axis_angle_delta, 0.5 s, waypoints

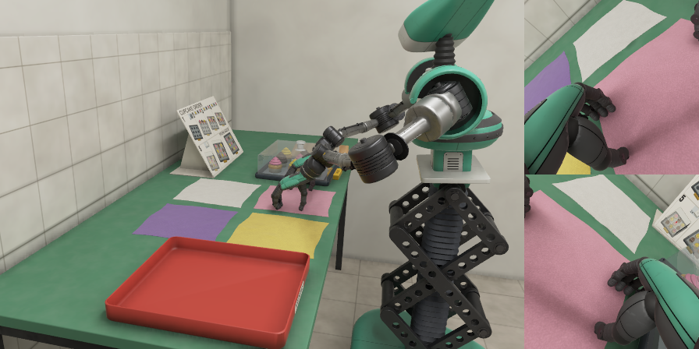R 466 -92 15, 2 7 -100, 100 9 2, 57, tips 14 11 124, 21 83 125, 4 83 125, -12 84 122, -27 85 109. L 466 105 15, 2 -7 -100, -100 8 -3, 56, tips 14 -11 124, 21 -82 126, 4 -83 125, -12 -84 122, -28 -86 109. Base. Camera 205 1543 585, 23 -92 -30, -97 -25 2

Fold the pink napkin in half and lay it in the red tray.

right position: 0.0 -0.1 -0.2; rotation: -0.37 0.93 0.02 0.6; gripper: 5.8; thumb: 0.3 0.0 0.1; index: 0.0 0.0 0.0; middle: 0.0 -0.1 0.0; ring: 0.0 0.0 0.0; little: 0.0 0.1 0.0
left position: 0.1 0.1 -0.2; rotation: 0.16 0.98 -0.10 1.0; gripper: 5.8; thumb: 0.1 0.2 0.1; middle: 0.0 0.0 0.0; ring: 0.0 0.0 0.0; little: 0.0 0.0 0.0
base: 0.0 0.0 0.0
